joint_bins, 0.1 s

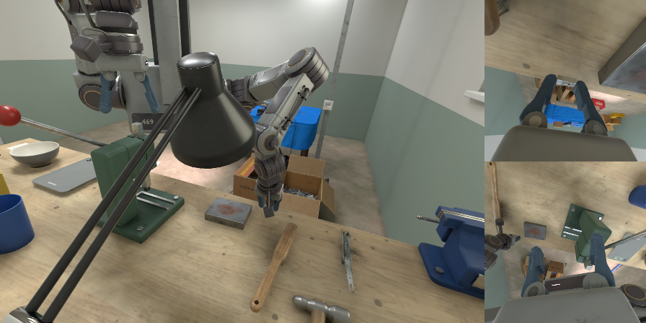R joints 163 -4 39 85 35 -76 5, 364 -51 1250, 0 0 -100, 0 -100 0, 72. L joints 121 30 31 116 58 -23 -49, 281 275 939, -32 18 -93, -50 -87 0, 27. Torso joints 546. Base. Camera 821 78 1356, -88 17 -44, 17 98 5

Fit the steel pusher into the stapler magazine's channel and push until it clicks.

128 128 128 128 128 128 128 255 132 135 126 112 136 114 130 82 128 128 128 128
